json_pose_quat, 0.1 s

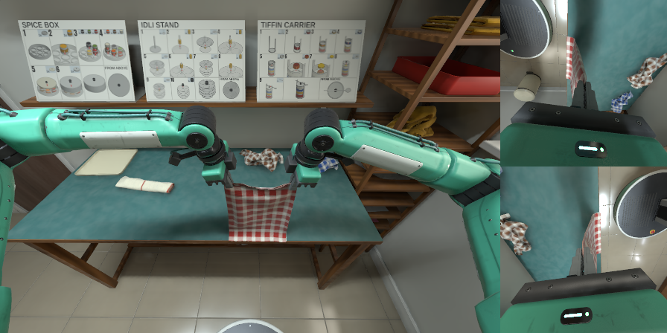R 494 -128 1069, 15 10 -98, -99 -4 -15, 3. L 496 63 1077, 15 -21 -97, 99 -4 16, 3. Base. Head 0 42. Camera 139 0 1466, 74 0 -67, 0 -100 0
{"right": {"position": [0.494, -0.128, 1.069], "rotation": [0.089, -0.720, 0.688, -0.019], "gripper": 0.003}, "left": {"position": [0.496, 0.063, 1.077], "rotation": [0.129, 0.723, 0.679, -0.017], "gripper": 0.003}, "base": [0.000, 0.000, 0.000], "head": [0.000, 0.733]}

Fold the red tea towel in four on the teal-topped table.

{"right": {"position": [0.465, -0.128, 1.079], "rotation": [0.077, -0.720, 0.689, -0.011], "gripper": 0.004}, "left": {"position": [0.466, 0.063, 1.088], "rotation": [0.119, 0.721, 0.682, -0.029], "gripper": 0.000}}
